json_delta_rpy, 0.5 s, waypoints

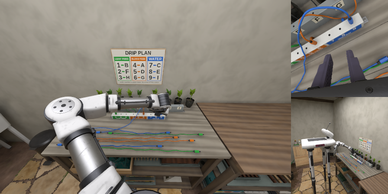R 749 -79 973, 56 1 -83, -24 -95 -18, 27. Base. Head 0 34. Camera 258 0 1435, 83 0 -56, 0 -100 0

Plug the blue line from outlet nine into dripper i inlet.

{"arm": {"position": {"x": -42.3, "y": 140.7, "z": -8.6}, "rotation": {"roll": 19.8, "pitch": 25.4, "yaw": -19.5}}, "base": {"forward": 0.1, "left": -0.2, "turn_left": 0.0}, "head": {"pan": 0.1, "tilt": 0.1}}
